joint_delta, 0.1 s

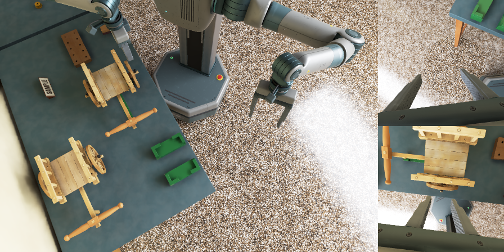R joints 112 34 -86 131 -67 88 -45, 408 -105 238, 1 3 -100, -61 -79 -4, 51. L joints 114 91 -90 128 90 -100 36, 430 520 219, 28 11 -95, 2 -99 -11, 100. Torso joints 623. Base. Camera 853 395 1136, -28 -14 -95, -43 90 0

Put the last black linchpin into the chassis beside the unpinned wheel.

R551520538447570543463500 L501499501499501499500500 B500500500
